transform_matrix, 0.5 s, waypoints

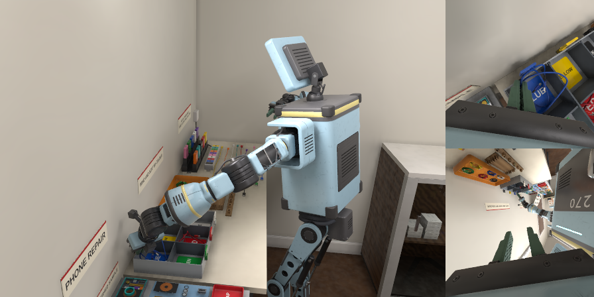R 346 -202 353, -10 98 -20, -99 -12 -9, 31. L 272 773 74, 53 -12 -84, -23 -97 -1, 3. Base. Camera -604 1449 872, 57 -74 -35, -78 -62 3
right matrix: 0.110 -0.989 -0.097 0.346 -0.185 -0.117 0.976 -0.202 -0.977 -0.090 -0.195 0.353; gripper: 0.031
left matrix: 0.814 -0.227 0.535 0.272 -0.193 -0.974 -0.121 0.773 0.548 -0.005 -0.836 0.074; gripper: 0.003
base: 0.000 0.000 0.000

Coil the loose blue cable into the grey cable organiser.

right matrix: 0.110 -0.989 -0.097 0.346 -0.185 -0.117 0.976 -0.202 -0.977 -0.090 -0.196 0.353
left matrix: 0.878 -0.228 0.421 0.255 -0.204 -0.974 -0.102 0.752 0.433 0.003 -0.901 0.072; gripper: 0.005
